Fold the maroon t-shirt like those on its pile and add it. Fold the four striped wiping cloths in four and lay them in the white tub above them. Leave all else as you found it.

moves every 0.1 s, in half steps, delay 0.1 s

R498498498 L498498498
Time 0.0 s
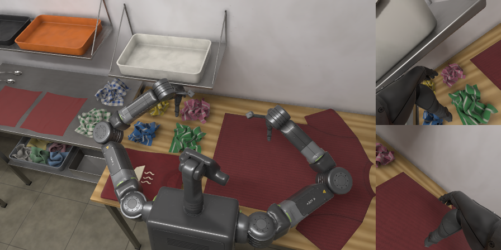C552 R562783460500600500524500597096t515488623i521606624m504606625r487607622l472604602e605772386 L465768489500600500476500403096t515512623i521394624m504394625r487393622l472396602e392756444

B500497501
B499487503
B498475505
B498463508
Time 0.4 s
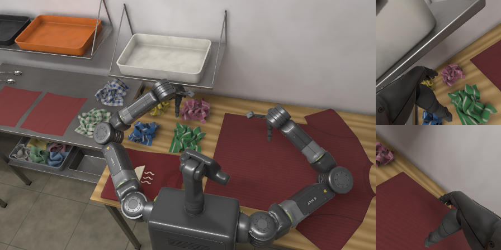C552 R564783460500600500523500597096t515488623i521606624m504606625r487607622l472604602e609772386 L467768488501600500477500403096t515512623i521394624m504394625r487393622l472396602e397756442

B497453510
B496444512
B496440512
B497437513
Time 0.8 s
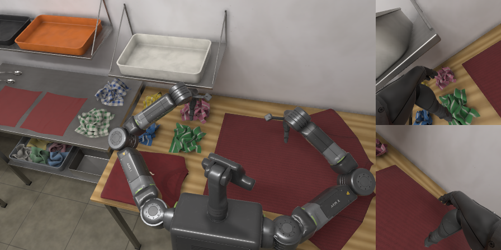C552 R583783456500600500519500598096t515488623i521606624m504606625r487607622l472604602e630772383 L486768481500600500481500402096t515512623i521394624m504394625r487393622l472396602e415756433

B497438514
R500498500 B497440513
B497446511
B497453510
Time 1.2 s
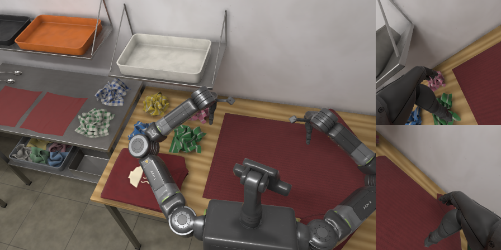C552 R604783453500600500516500599096t515488623i521606624m504606625r487607622l472604602e653772382 L505768474500600500484500401096t515512623i521394624m504394625r487393622l472396602e436756423

B497465508
B498476505
B499488502
hold
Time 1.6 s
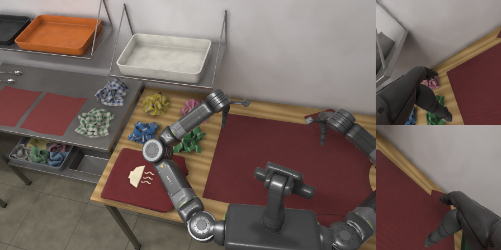C552 R613783451500600500514500599096t515488623i521606624m504606625r487607622l472604602e662771382 L514767471500600500486500401096t515512623i521394624m504394625r487393622l472396602e445756419

hold
hold
L504496496
hold
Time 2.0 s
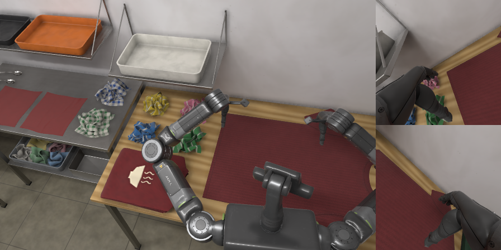C552 R612783451500600500514500599096t515488623i521606624m504606625r487607622l472604602e662772382 L513768471500600500486500401096t515512623i521394624m504394625r487393622l472396602e446756419

hold
hold
hold
R504500504t500501500i500499500r500499500l500499500 L500510498t500498500i500501500r500501500l500501500
R510506512500502500500t500507502i500497501m500498500r500496500l500497501 L500524498t500493502i500504501m500502500r500504500l500503502
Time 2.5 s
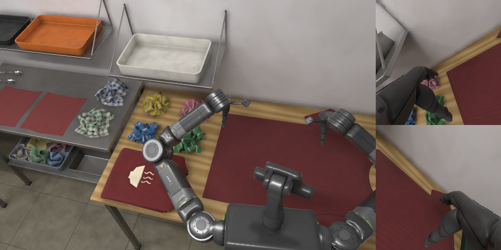C552 R613783451500600500514500599096t515488623i521606624m504606625r487607622l472604602e663772382 L514768471500600500486500401096t515512623i521394624m504394625r487393622l472396602e446756419

R518512522t500502501i500499501r500498500l500499501 L500540500t500498501m500503500l500502501
R522516530500504500500t500507502i500495501m500499500r500495500l500497502 L502550502t500497501i500504501r500502500
R526518532t500512502i500492502m500498500 L502556506m500501500r500503500l500503501
R526520534502504500500t500504500i500497500m500495500r500496500l500499501 L504556506t500493502i500504501m500501500r500505500l500503501
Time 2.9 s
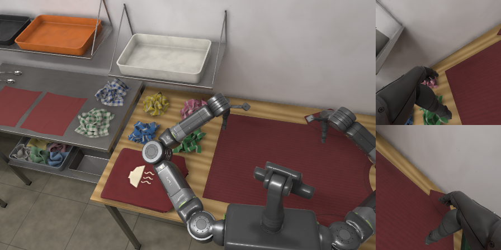C552 R616786456500600499516501599094t515494625i521599626m504605625r488602622l472601604e662773382 L514776471500600500486500401095t515508624i521399625m504396625r488397622l472400605e444761419

R525520536502504500500t500500499r500496500l500499501 L504554510t500499500i500502500m500502500r500502500
R525522536502504500500t500498499i500503498m500495500r500495500l500498501 L504550510t500498500i500504500m500505500r500505500l500501501
R525522536500504498500t500501499i500500498m500495500l500496502 L504550514t500499499m500505500r500505500
R525524538500504498500t500504500i500498498m500495500r500495500 L504548516t500498499i500503499m500505500l499501501e500518502
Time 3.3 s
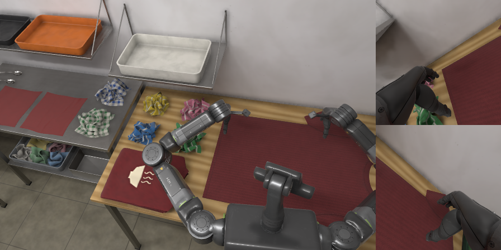C552 R622790464500600500518500598084t515498625i521594628m504599625r488596622l472599605e662775383 L515787474500600500486500401088t515504625i521403626m504400625r488402622l473405607e443767419

R523524538500504500500m500495500 L506546518t500497499i500503499m500505500r500504500
R525524538502504500500t500505500i500501499m500495500r500495500l501497501 L504544520t500496500i500504500m500505500r500505500l500503501
R523524538502504500500i500497500m500495500l501497501 L506542520500498500500t500494500i500505500m500505500r500505500l500502501
R523526540t500504500i500496500m500495500r500495500l500495502 L506540520t500494500i500507500m500505500r500505500l500503501
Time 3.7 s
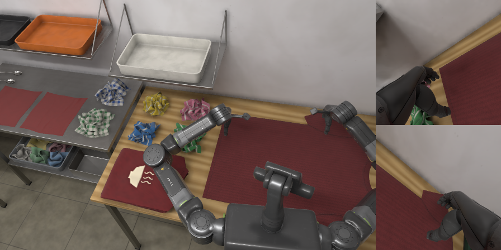C552 R627796472500600500521500598075t515503625i521593626m504593625r488591622l472595607e660777385 L516796478500600500486500401078t515500624i521408625m504406625r488408622l473409609e444771420

R525528542500504500500t500504500m500495500l500494502 L506538522t500495500i500505500m500505500r500504500
R525528542500504500500t500504500i500496500m500495500r500495500l500493502 L506538526t500495500i500505500m500505500r500505500l500504500
R523528542502506498500t500504500i500496500m500495500r500496500 L508536530t500495500m500505500l500503500
R523528542502506498500t500504500i500496500m500495500r500495500l500495500 L509534536t500495500i500505500m500505500r500505500l500504500
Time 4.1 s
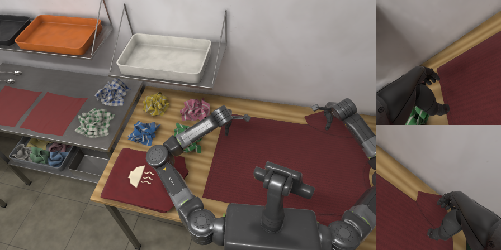C552 R632802481500600499523501597065t515507625i521587626m504586625r488586622l473588609e657779389 L517805483500600499487499401065t515494624i521415625m504412625r488414622l473413609e446774421

R525530546502506500500t500504500i500496500m500495500r500496500 L511532544t500495500m500505500
R525534546500506500500t500504500i500496500m500495500r500495500l500496500 L513532552t500495500i500505500m500505500r500505500l500505500
R525536548500506500500t500504500i500496500m500496500l500497500 L515530562t500496500i500504500m500505500
R523536548502506500500t500504500i500495500m500495500r500495500l500495500 L515530566t500496500m500501500r500505500l500505500e548508519
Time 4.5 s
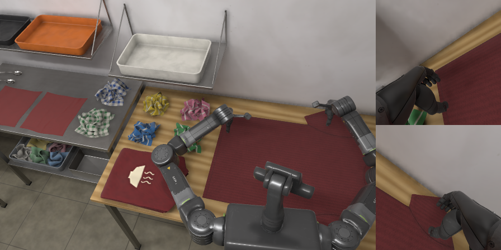C552 R636808490500600499527501596055t515512625i521582626m504580625r488581622l473583609e651780394 L520811492500600499487499401054t515488624i521420625m504418625r488419622l473418609e453778425

R523536548502506500500t500504500i500495500 L517526570t501485498i500508499m500504499e556504521
R523536546t500504500i500495500m500496500r500496500l500496500 L517522572t500497500i500504500m500505500r500504500l500503500e564504521
R519530538502504498500t500504500i500496500 L515516562t499498500e558506517
R516520528502504498500 L511510546t499501501m500500501e550504513
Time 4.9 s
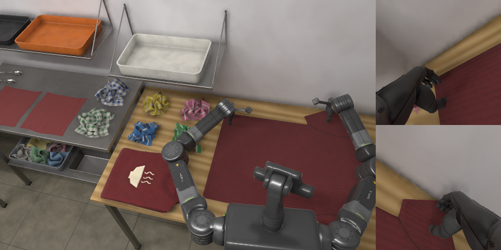C552 R641816500500600500530501595045t515516625i521576626m504575625r488576622l472578609e644781400 L523817507500600499487499401040t516479624i521426625m504423625r488424622l473422609e464778428

R508508514t500510498i500494499m500497499 L506504524t500493499i500503500m499500500e528502506
Rt500501500i500498500m500499500 Lt500500501i500501500m500502500
R498498498i500501500 Lt500502500
Rm500501501 Li500498500
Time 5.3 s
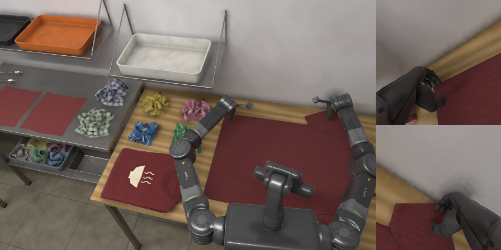C552 R643818503500600500532500595036t515522624i521572625m504573625r488575622l472577609e642781402 L524819511500600499487499401037t515478624i521427625m504425625r488425622l473423609e467778429

R498498498m500501500 Li500499500
hold
hold
R498494496 L498496498
L498494498
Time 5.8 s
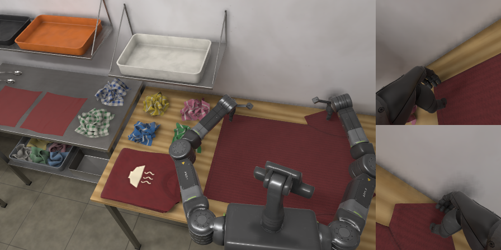C552 R643818503500600500532500595040t515519625i521575625m504574625r488575622l472577609e642781402 L524818512500600500487500401040t515481624i521426625m504426625r488425622l473423609e467778429

R498494496
hold
hold
R498506496 L498508496
R498514496 L500516496
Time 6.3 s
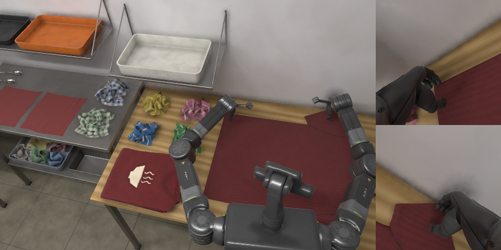C552 R643818503500600500532500595040t515519625i521575625m504574625r488575622l472577609e642781401 L524818512500600500487500401040t515481624i521426625m504426625r488425622l473423609e467778429

R498518498 L500520498
R500514498 L500514498
R500510498 L498510498
R500508496 L498508498
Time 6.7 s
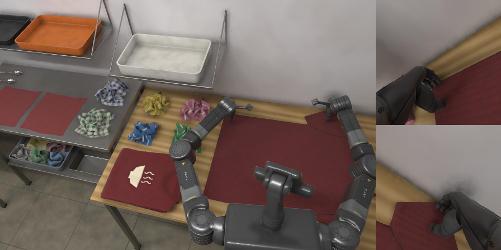C552 R643822503500600500532500595040t515519625i521575625m504574625r488575622l472577609e642783401 L524822511500600500487500401040t515481624i521426625m504426625r488425622l473423609e467780429

R498504498 L498506498
R498502498
R498500498
L500500498
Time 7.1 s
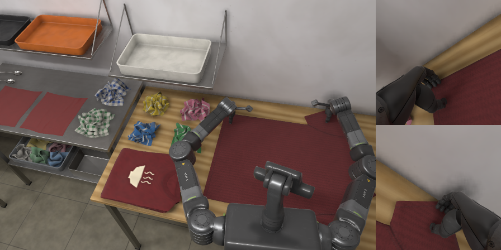C552 R643823503500600500532500595040t515519625i521575625m504574625r488575622l472577609e642783401 L524823512500600500487500401040t515481624i521426625m504426625r488425622l473423609e467781429

hold
hold
Lm499499500
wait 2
Ri501499500
hold
R498500498 L498500498
R498502498t499500500 L498502498m501499501
L498504498t501501501i501500501
hold
Rm499500501
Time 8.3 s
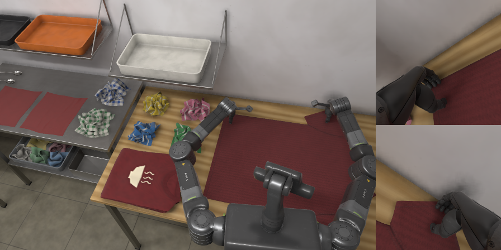C552 R643823503500600500532500595040t515519624i521574625m504574625r488575622l472577609e642783401 L524823511500600500487500401040t515480624i521426626m504426625r488425622l473423609e467781429

R500504498
Ri499500500 Lt500501500
Rt501502500i499498500m500498500r500498500l500498500 Lt500499500i500502500m500501500r500502500l500502500
R500502496t501505499i500497499r500493500l500493500 L500504496t500498500i500502499m500502500r500503500l500503500
R498500494t501511498i500494499m501497499 L498502494t500497500i500504499m500503500r500502500l500501500
R498500492t502520495i500491498m501495498r500495500l500495500 L498502492t500495499i500504499m500501500r500506500l500506500
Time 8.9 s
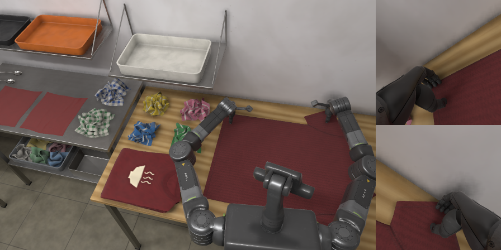C552 R642823503500600500532499595036t515522624i521572625m504573625r488571622l472573609e642783401 L524823511500600500487500401038t515480625i521428625m504427625r488427622l473425609e467781429

R498500492t503526492i500487497m500492498 L498502492t501487497i499508499m500503499r500506500l500507500
R498498492t503525491i500486496m500491498r500497500l500498500 L498502492t502477493i499512497m500506498r500506500
R496498492t502518493i500488497m500492498r500496500l500496500 L496502492t503469489i499516495m500509497l500504500
R496496492t500508498m500494500r500495500l500495500 L496500492t503474490i500515496m500509498r500503500l500503500
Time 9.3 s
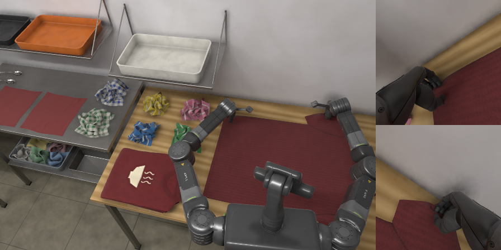C552 R642824502500600500532500595000t517547617i521560622m504564623r488567622l472569609e644784400 L524823510500600500487500401013t516463621i520438623m504432624r488433622l473431609e465781429

R496496492t500505499i499492499m500496500r500495500l500495500 L498498492i500511497m500507499r500504500l500504500
Rr500495500l500495500 L498498494i500512497r500504500l500504500
R498498492t500503500m500497500r500495500l500495500 L498498494t502486494i499513496m500505499r500505500l500505500
Rt500503500 L498498494m500505499r500504500l500504500
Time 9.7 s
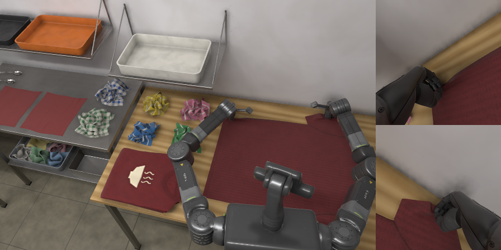C552 R642823501500600500532500595000t516548618i521559624m504559623r488560622l472563609e645784399 L524823509500600500487500401000t517455619i521441624m504439623r488438622l473436609e465781428

R498498492t501505499i500491498m500497500r500497500l500497500 L498500492t502485493i499514495m500505499r500504500l500504500
R496498492t501507497i500490497m500497499r500498500l500497500 L498500492t502484493i500515495m500505499r500503500l500503500
Rt501510496i500489496m500496499r500498500 L498500492t502482492i500517495m500505499
R496498494t502513494i499487495m500496499r500498500l500498500 L498500492t502480490i499518493m500506498r500502500l500502500
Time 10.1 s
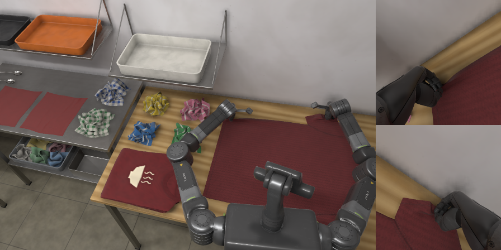C552 R642823500500600500532500595000t516548619i521558624m504556623r488557622l472558609e646784398 L524823508500600500487500401000t517455620i521440625m504441623r488442622l472441609e464781428

R496498494t503515492i499486494m500495498 Lt502479489i498519493m500507498r500502500l500502500
R496500492t503518490i499483493m500495498r500498500l500498500 L498502494t502478488i498520492m500508497r500503500l500503500
Rt503519490i499482493m501495498 L498502492
R498498494 Lt503477488i500521492
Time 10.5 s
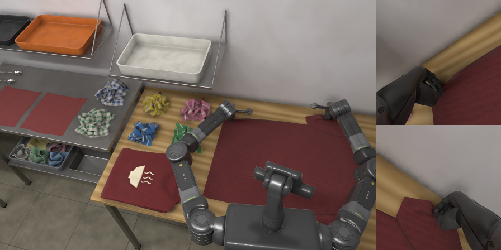C552 R641823499500600500532499595000t516549619i521558625m504553622r488554622l472556609e647785398 L524823507500600500487500401000t516455620i519440625m504442624r488445622l472443609e463781428

Rt504519489i499481492m501495498r500498500l501498500
Rt504520489i500480492 Lm501507498r500501500l500501500
Lt503476487i500522491m501508497
Lr500502500l500501500
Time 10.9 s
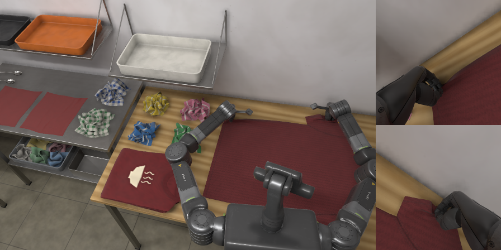C552 R641823499500600500532500595000t515550619i518558625m504553622r488552622l473554609e647785398 L524823507500600500487500401000t516455621i520441626m504443624r488446622l472445609e463782428

Rt504521488m500494498r500499500l500499500 Lt504475487m500508497l500501500
Ri502480491 L498502498500500500500
Lt505475487
Ri499480491m501495498r500499500l500499500 Li503523491l500501500
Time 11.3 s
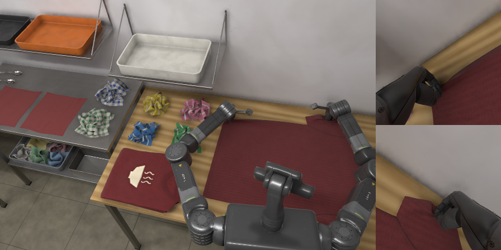C552 R641823499500600500532500595000t516554618i524553624m504551622r488552622l473553609e647785397 L524823507500600500487500401000t514455621i516441626m504443624r488448622l472446609e463782428

Rt503512493i495491496m501495498r500499500l500499500 Lm501508496
Rt503507496i496496499r500499500l500499500 Lt504474486
Rt499482511i498507505m500501503r500496500l500496500 Li492518492m501509496r500501500l500501500
Ri499504504 Li491515493r500502500
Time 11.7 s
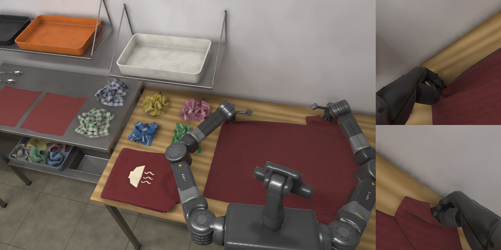C552 R641823499500600500532500595000t515562614i522547622m504550622r488551622l473552609e647785398 L524823507500600500487500401000t516452620i529448624m504443624r488448622l472447609e462782428

Rt501483510i499501502m500499502
Rt501486507i499496499m500496501 Lt504477487l500501500
Rt501487506 Li493517492
Rt502494502i498492497m501498498 Lm500510496
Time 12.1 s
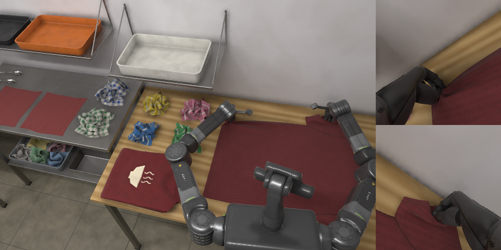C552 R641823499500600500532499595000t514559619i523551626m503549626r488547622l472549609e647785398 L524823507500600500487500401000t515451620i527446625m504443624r488450622l472448609e463782428

Rt503507496i497485494m501494496
Rt505518488i496479490m501491494 Li494518492
Rt505517489
Li496520491
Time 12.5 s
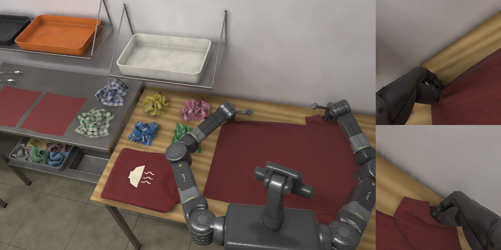C552 R641823499500600500532500595000t513561617i522547624m502547624r488547622l472549609e647785398 L524823507500600500487500401000t511451620i519444626m502442625r488450622l472448609e463782428

hold
Rt506514491 Lr500501500l500501500
Lt508477487m502512495
Li498521490
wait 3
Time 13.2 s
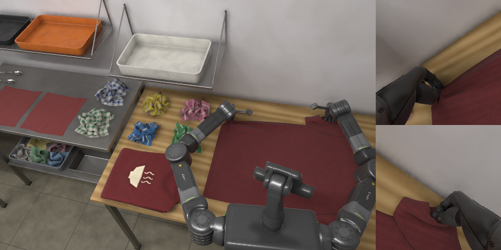C552 R641823499500600500532500595000t513562616i522547624m503546624r488547622l472549609e647785398 L524823507500600500487500401000t512451620i521445626m504442626r488451622l472449609e462782428

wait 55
R500486498t506511494i497486493m502495497r500501500l500501500
R500472498t504499501i498493497m502499499r499503500l500503500
R500466498t503480507i500506500m501508501r498513502l499508500
R500472498t502479508i499505501m500506501r500506500l499505500
R500482498t501474508i500509501m500508501r501508500l500508500
